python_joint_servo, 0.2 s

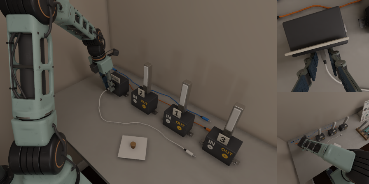R joints -40 22 -10 108 -4 40 37, 475 241 56, 21 -1 -98, -4 -100 0, 28. Torso joints 231. Camera -37 -382 643, 60 51 -62, 65 -76 1
arm.servo_j([-0.706, 0.383, -0.176, 1.885, -0.076, 0.703, 0.643])
arm.gripper.move(0.028)
torso.move(0.231)

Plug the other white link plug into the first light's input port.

arm.servo_j([-0.711, 0.362, -0.177, 1.893, -0.079, 0.716, 0.647])
